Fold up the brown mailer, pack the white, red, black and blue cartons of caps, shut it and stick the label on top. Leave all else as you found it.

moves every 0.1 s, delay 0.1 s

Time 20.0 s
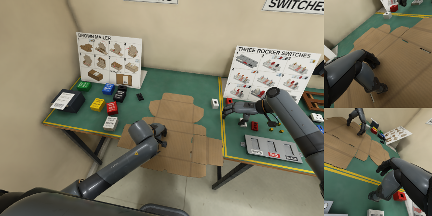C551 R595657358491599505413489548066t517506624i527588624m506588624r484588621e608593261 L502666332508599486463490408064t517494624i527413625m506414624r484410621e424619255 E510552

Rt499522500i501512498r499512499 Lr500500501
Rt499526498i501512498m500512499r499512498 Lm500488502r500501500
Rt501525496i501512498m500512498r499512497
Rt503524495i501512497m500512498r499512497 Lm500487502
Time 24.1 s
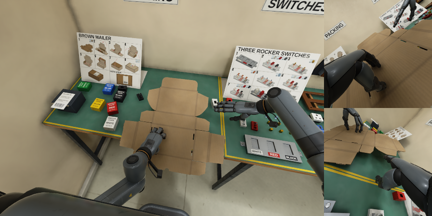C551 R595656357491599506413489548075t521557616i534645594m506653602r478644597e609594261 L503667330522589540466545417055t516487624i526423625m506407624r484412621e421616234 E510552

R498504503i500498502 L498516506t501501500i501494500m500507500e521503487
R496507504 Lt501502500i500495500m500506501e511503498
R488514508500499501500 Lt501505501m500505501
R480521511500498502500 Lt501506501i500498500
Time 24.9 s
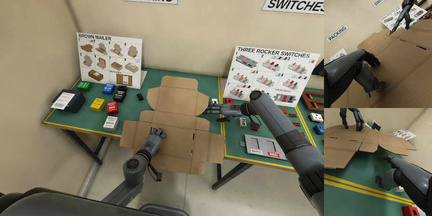C551 R580666363487599507411485544074t521557616i533643596m506653602r478644597e601597268 L502667330523588541466547418058t516486623i527414625m506409624r484412621e426616227 E510552

R475508513 L499513511484500503500
R492504506 L498515509483500503500
R500501503 L498516507482499503500
Ri500501499 L498516506482499504500
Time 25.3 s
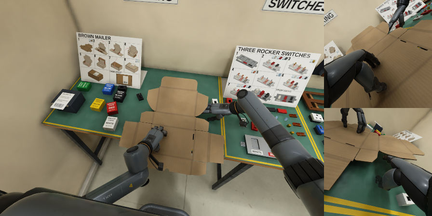C551 R571669365486599506410485541074t521557616i533642597m506653602r478644597e595598272 L503667331519596521464527411060t516490623i527413625m506412623r484413621e417615242 E510552

R500500503500500501500 L498517505482500504500
Ri500502498 L497517503483500503500
Ri500503497 L497517501488500502500
Ri500503496 L497516499493500501500
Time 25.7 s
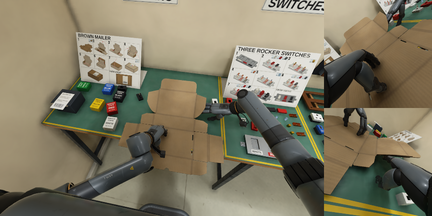C551 R571669365486599506410485541074t521557616i533642598m506653602r478644597e594598272 L503667332514599501464506407061t516491624i527413625m506413623r484414621e415615255 E510552

Ri500504495
hold
hold
hold
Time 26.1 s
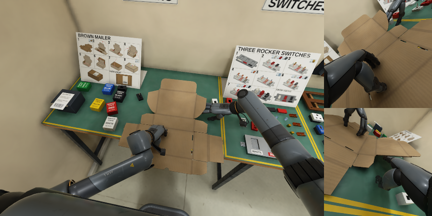C551 R571669365486599506410485541074t521557616i533643597m506653602r478644597e594598272 L503667332514599499464504407061t516490624i527413625m506413623r484414621e415614257 E510552

R486491505501495503500
R473482507502491505500i500503496
R464478503502488505500
R463480495501486502500i500503496e498497504
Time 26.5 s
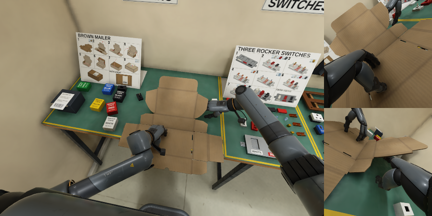C551 R564664367481598507408480533075t521557616i534644595m506653602r478644597e593597274 L503668332514599499464504407061t517490624i527413625m506413623r484414621e414614257 E510552

R465482487499486497500i500503496e503498500
R470485482498487492500i500503495
R475489478498489488500i500503495
R482493478498492487500i500503495
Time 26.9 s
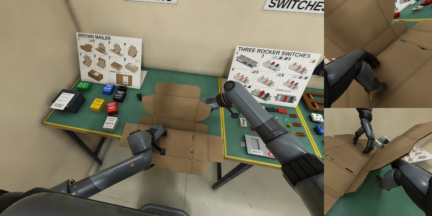C551 R550656361487599502402487515076t521557616i534647591m506653602r478644597e594597274 L503668332514599499464504407061t517490624i527413625m506413623r484414621e415614257 E510552

R490498486
R499503499500500499500
R510508513501504506500
R519511523501508510500i500502496
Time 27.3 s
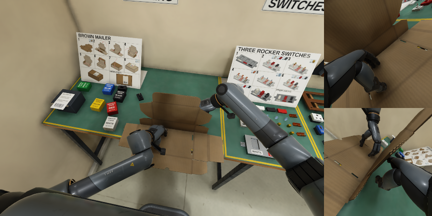C551 R548655357495600501401495512077t521557616i534648589m506653602r478644597e596597272 L503668332514599498464503407060t517490624i527413625m506413623r484413621e415614258 E510552

R527513526501512510500i500502497
R533515524502514508500i500501498
R539517520502516504500i500501499
R542518517500518500500i500497505 L497515498
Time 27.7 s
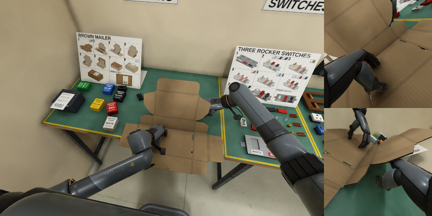C551 R562662367482598506407481532078t521557616i534649587m506653602r478644597e593597275 L503668332514599498464503407060t517490624i527413625m506413623r484413621e415614257 E510552

R544519515499519498500i499493509 L497510498497500501500
R541518512499518497500i499495507 L498504498495500502500
R526512507500511497500i500496504 L499494497494500503500
R510504503 L498486491493500504500t500502500i500499500
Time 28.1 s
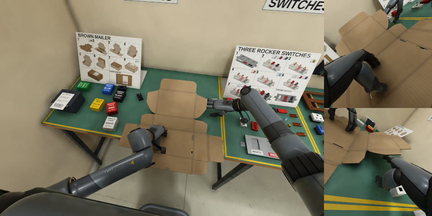C552 R577668371486599508416484552075t521557616i533644595m506653602r478644597e593596275 L503667331511599494464498407064t517493624i527413625m506411624r484412621e415614258 E510552

L495484477497501505500t500502500e490495497
L490489462502503506500
L486494451505503506500
L487497450506503506500
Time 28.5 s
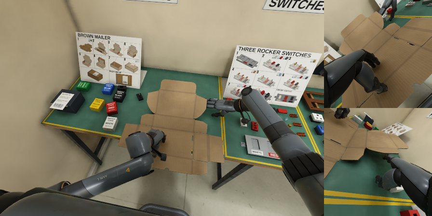C552 R578669371487599508417484553074t521557616i533642596m506653602r478644597e594596274 L499662319503600492462494408066t517494624i527412625m506412624r484412621e411612256 E510552

L492499467504502504500
R500501500 L497500489501501502500
L500501500
hold
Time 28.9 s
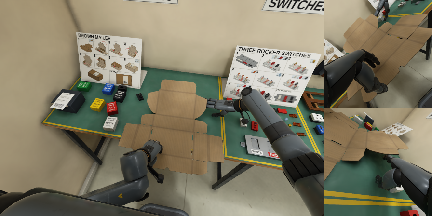C551 R578668371487599509417484553074t521557616i533642596m506653602r478644597e594596275 L496661308499600497460497408066t517494624i527412625m506412624r484412621e406610246 E510552

hold
hold
R499499498
R499499498
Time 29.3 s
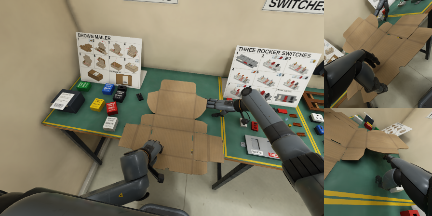C551 R578669371487599509417484553074t521557616i533642596m506653602r478644597e594596274 L496661308499600497460496408066t517494624i527412625m506412624r484412621e407610246 E510552

R500499498
hold
hold
hold
Lt510494501i501493499m500498500
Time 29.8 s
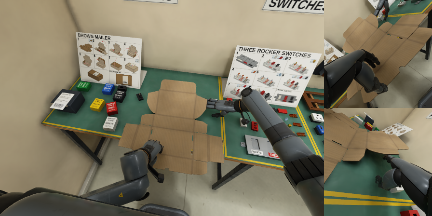C552 R578668370487599509417485553074t521557616i533642596m506653602r478644597e595596273 L496661308499600497460496408066t517494624i527412625m506412624r484412621e407610246 E510552

Lt539473497i502481496m500483501r499492500
Lt555449482i504459484m500464496r498473496
Lt543430463i505456476m500446482r496463490
Lt505428454i503471481m500455477r496461483
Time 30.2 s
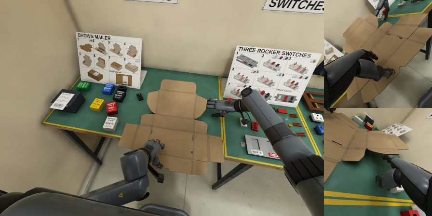C552 R578668370487599509417484553074t521557616i533642596m506653602r478644597e595596273 L496661308499600497460496408061t567460615i531381616m506385624r482394620e407610246 E510552

Li501488489m500478486r497474484
Lt484477486i501493493m500492492
Lt494494497m500496496r499491491
L500501500t494496498m500496496
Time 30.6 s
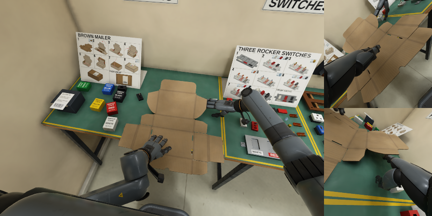C552 R578668370487599509417484553074t521557616i533642596m506653602r478644597e595596273 L496661308499600497460496408029t563400576i533358598m506350604r479361602e407610246 E510552

L499513504501501500500i500499498
L499528509503502499500t498498499i500499498
L499531509t499499500e502501502
L499525505502501499500t499499500i500499498e502501501
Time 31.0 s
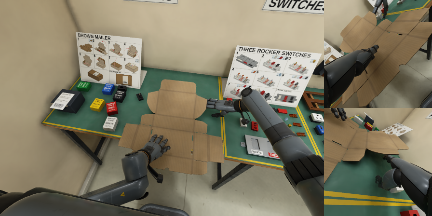C552 R578668370487599509417484553074t521557616i533642596m506653602r478644597e595596273 L496669311499600499458499409028t560397574i533358598m506347601r478356597e407610246 E510552

R495499499500498501500 L498520500t501500500i500499498e501501498
R489496498500495501500 L498517497t501500500i500498497
R480492496501491502500i500499502 L498511497i500499499
R472490494501487503500i500497504 L498508498i500499498
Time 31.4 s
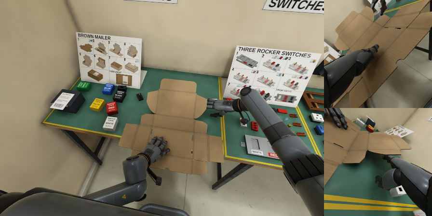C551 R575667370485599508414483549074t521557616i533642596m506653602r478644597e594596274 L496676311501600502458502409030t561398574i533357597m506344598r478356597e408611246 E510552

R467488493501484503500i500497505 Li500503503
R464485492501483503500i500498502e498498504 Lt498499500i500503502
R464484488500484501500i500502498e501498501 Li500500499r500501501
R466483485499486498500i501505494 Lt498499500i500499498m500504505
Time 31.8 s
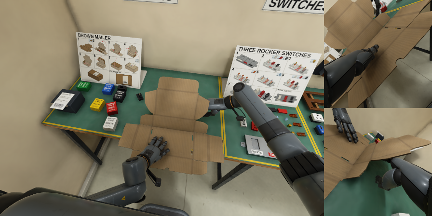C551 R558660365480598505405479525073t521557616i533640600m506653602r478644597e593596275 L496676311502600504458504409030t559397574i533358597m506344598r478356597e408610244 E510552

R469484481499487493500i501506493 Lt500500501i500500498
R474487476498489488500 Li500500498m500505506
R481493473498492485500i500503495 Li500500497
R486499472498495484500i500503495 Lt499499500m500506507r500501501
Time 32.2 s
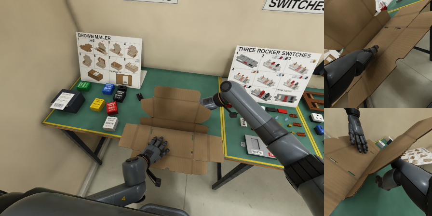C551 R548655357492600501401492511075t521557616i534645594m506653602r478644597e595596273 L496676311502600504458504409030t559397574i533357597m506344598r478356597e408610244 E510552

R491505472498498484500i500502497
R494510472498500485500i500496504 Lm500506508r500501502
R496512476499501488500i499493509 Lt500500499i500499500m500507509
R497513481499502490500i499493509 Lt499500500i500498500m500508510
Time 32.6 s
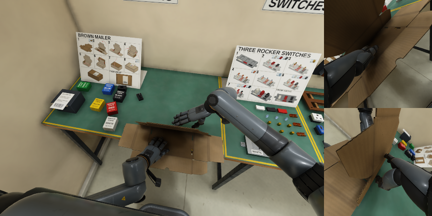C551 R545657346515599498402515509076t521557616i534646591m506653602r478644597e599597268 L496676311501600504458504409030t559397574i533357594m506344598r478355596e408610245 E510552

R498511486499502493500 Li500499501m500507509r500500501
R499509491500501495500i499496506 Li500502503
R500508494 Li500502503m500508509r500501501
R499507496i499494507 Lm500509510r500501501
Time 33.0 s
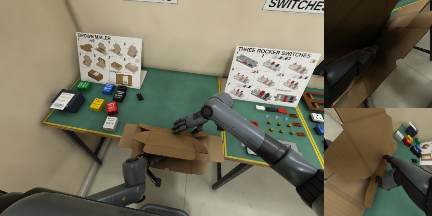C551 R544660341522598498403522513075t521557616i534645594m506653602r478644597e600599265 L496676311501600504458504409030t558397574i533357596m506345599r478356598e408610244 E510552

R499505499i500497504
R500503502i500499500 Lm500509509r500499499
R502499508499497498500i500501498 Lm500507507r500499498
R503494515500497500500i500503495 Lm500508508r500498497
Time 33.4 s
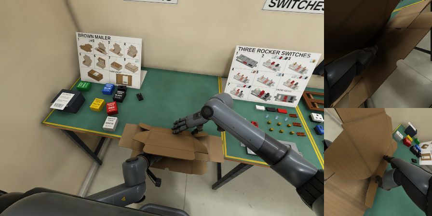C551 R544660341521598497403521513075t521557616i533644595m506653602r478644597e600599265 L496676312502600505458505410028t558397574i533357597m506347602r478357599e408610244 E510552

R507492520500499501500i500503495 Lm500507506r500498497
R511492522500501502500 Lm500507506r500499499
R514495520500502501500i500503495 Lm500508506
R517497516501502500500 Lm500505504
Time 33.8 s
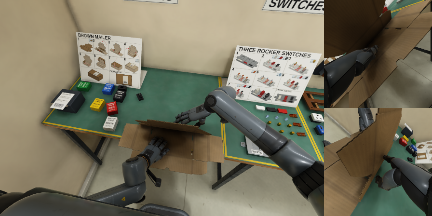C551 R548657348518598497403518513076t521557616i534645594m506653602r478644597e599597269 L496676312502600505458505410028t558397574i533357597m506347602r478356597e408610244 E510552

R518499513500502499500 Lm500505504
R520501510500502498500i500503495 Li500499499m500507505r500500499
R525502508500502498500 Lm500507505
R533502505500502497500 Li500499499m500507507
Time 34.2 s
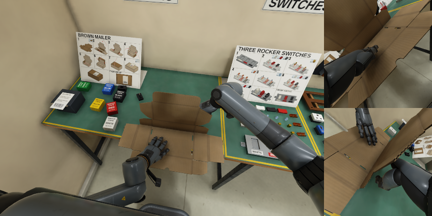C551 R556656353520598496403520516076t521557616i534646592m506653602r478644597e599595271 L496676311501600504458504410030t558397574i533356595m506345597r478355596e408610244 E510552

R541503501500502497500i500503495 Lm500508508r500501501
R549504498500502497500i500502498 Li500501500m500508509
R553504497i500501499 Li500501501m500508510r500501502
R553503498499501498500i500499502 Li500501500m500508510r500501502
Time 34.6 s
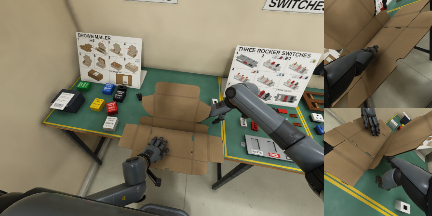C551 R575657353523597496405524519077t521557616i534647591m506653602r478644597e604592269 L496676311501600503458503410030t558397574i534356595m506346597r478356596e408611245 E510552

R536503498499501498500i500497504 Li500502502m500509511
R514501500
Ri500498503 Li500501501
Ri500498503 Li500501501m500509510
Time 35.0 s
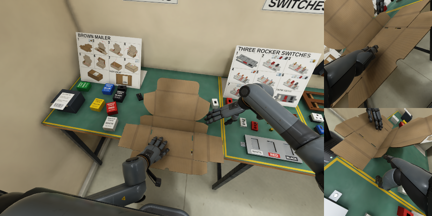C551 R588658352525597495405525520075t521557616i534645594m506653602r478644597e607590267 L496676311501600504458504409029t558397574i533357596m506346599r478356597e408610245 E510552

Ri500498502 Li500501502m500510511
Ri500501499 Li500500501
R499501501i500503496 Lm500510512
R499502502
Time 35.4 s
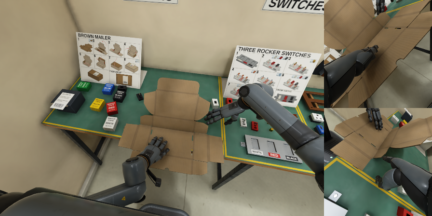C551 R588658352525597495405526520074t521557616i533643597m506653602r478644597e607590267 L496676311501600504458504410029t558397574i533357597m506346599r478356597e408610245 E510552

Ri500502498 Lm500511512
Lm500512512r500500499
hold
Ri500499502
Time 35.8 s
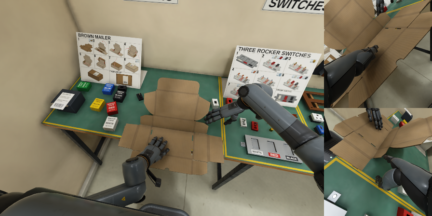C551 R587659353525597495405526520076t521557616i534645594m506653602r478644597e607590267 L496676312502600504458505410029t558397574i533357597m506346601r478357598e408610244 E510552

Ri500498502 L499502498
Ri500499501 L499492498494499502500
Ri500502497 L499482500493499503500m500511511
L500474501491500504500
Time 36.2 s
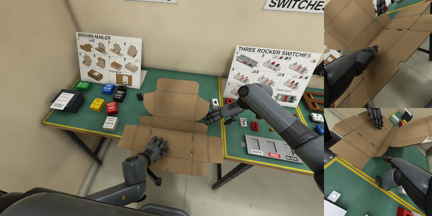C552 R587659352525597495405526520074t521557616i533642598m506653602r478644597e607590267 L495672311500600500458500409025t558397574i533357597m506354609r478356597e407610245 E510552

L501470502490500504500m500501501
Ri500503496 L502468503488499505500m500494494e506503526
L503468504486499506500m500492492e511505530
L504468504485499507500m500492492e517506531
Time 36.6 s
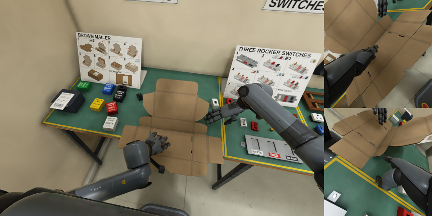C551 R587658353525597495405526520075t521557616i533644596m506653602r478644597e607590267 L496660311494599486459485410025t558397574i533357597m506353608r478356597e408611252 E510552

L503472503487499506500
L502484501493500503500
R500500500
hold
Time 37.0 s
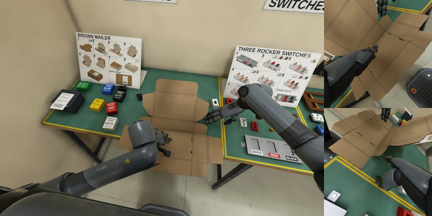C552 R587659352525597495405526520075t521557616i534644595m506653602r478644597e606590267 L496651311487595472461469413028t558397574i533357597m506347602r478356597e414613262 E510552

hold
Lt501500501i500501501
Lt516514508i499507507m500505504r500501502
Lt522541526i498516516m500515513r501507508
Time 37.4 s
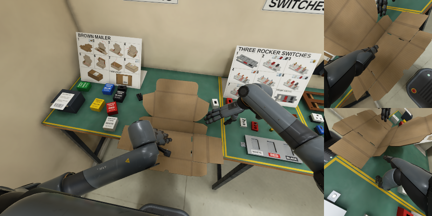C552 R587659353525597495405526520075t521557616i534645595m506653602r478644597e607590267 L497651312487595472461469413029t560398575i533358598m506347602r478356597e414613262 E510552

Lt505570542i497525520m500529518r502520517
Lt466588542i497525517m500533515r503527519
Lt441577524i498518510m500528510
Lt454544508i499511505m500517505r502515507
